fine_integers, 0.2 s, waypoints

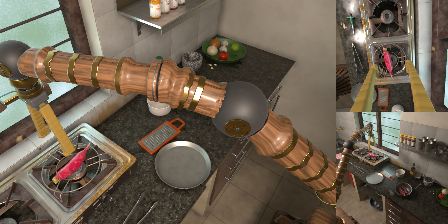R 1017 469 281, 0 0 -100, 100 5 0, 110. Camera 394 653 947, 44 -56 -71, -79 -62 0
101705,46857,28121,21627,22738,-22,10971

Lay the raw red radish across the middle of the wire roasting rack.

done
